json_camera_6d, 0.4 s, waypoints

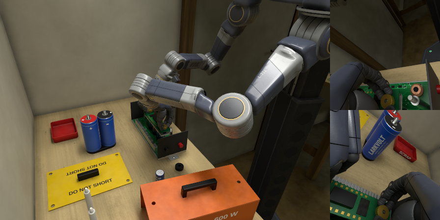R -67 -4 1005, -2 85 52, -96 13 -25, 16, tips 17 31 124, 23 61 124, 5 62 124, -10 41 60, -21 40 54. L -3 64 895, -3 86 51, -55 41 -73, 16, tips 16 -33 123, 24 -63 125, 6 -64 124, -10 -40 62, -21 -39 56. Base. Camera 611, 3 -86 -51
{"right": {"position": [-0.067, -0.004, 1.005], "rotation": [0.282, 0.505, -0.816, -0.959, 0.133, -0.250], "gripper": 0.016, "thumb": [0.017, 0.031, 0.124], "index": [0.023, 0.061, 0.124], "middle": [0.005, 0.062, 0.124], "ring": [-0.010, 0.041, 0.060], "little": [-0.021, 0.040, 0.054]}, "left": {"position": [-0.003, 0.064, 0.895], "rotation": [0.835, 0.298, -0.463, -0.550, 0.410, -0.728], "gripper": 0.016, "thumb": [0.016, -0.033, 0.123], "index": [0.024, -0.063, 0.125], "middle": [0.006, -0.064, 0.124], "ring": [-0.010, -0.040, 0.062], "little": [-0.021, -0.039, 0.056]}, "base": [0.000, 0.000, 0.000]}

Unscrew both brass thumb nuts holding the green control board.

{"right": {"position": [-0.067, -0.004, 1.006], "rotation": [0.903, 0.240, -0.357, -0.429, 0.463, -0.776], "gripper": 0.001, "thumb": [0.015, 0.047, 0.119], "index": [0.022, 0.056, 0.123], "middle": [0.006, 0.056, 0.122], "ring": [-0.010, 0.041, 0.057], "little": [-0.021, 0.041, 0.051]}, "left": {"position": [-0.003, 0.063, 0.895], "rotation": [0.967, -0.107, 0.231, 0.253, 0.498, -0.829], "gripper": 0.001, "thumb": [0.017, -0.049, 0.118], "index": [0.022, -0.054, 0.122], "middle": [0.006, -0.056, 0.122], "ring": [-0.009, -0.040, 0.058], "little": [-0.021, -0.040, 0.053]}, "base": [0.000, 0.000, 0.000]}
